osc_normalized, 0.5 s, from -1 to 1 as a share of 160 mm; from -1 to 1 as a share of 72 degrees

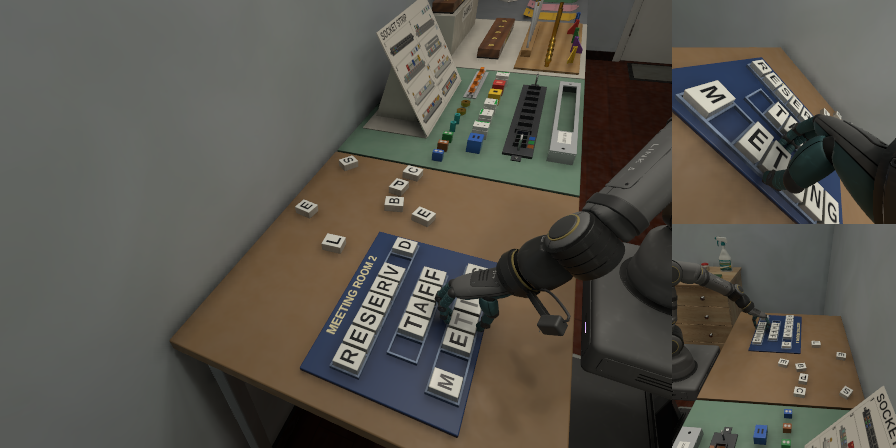R 373 268 27, 1 0 -100, 100 -1 1, 34, tips 13 16 104, 18 63 105, 3 63 105. Base. Camera 361 676 556, 36 -67 -65, -90 -43 -6

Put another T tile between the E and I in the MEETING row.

[0.002, -0.001, 0.019, 0.000, 0.000, 0.000, -0.04, -0.019, -0.198, 0.052, 0.004, 0.134, 0.031, -0.002, 0.089, 0.015, 0.000, 0.000, 0.000]
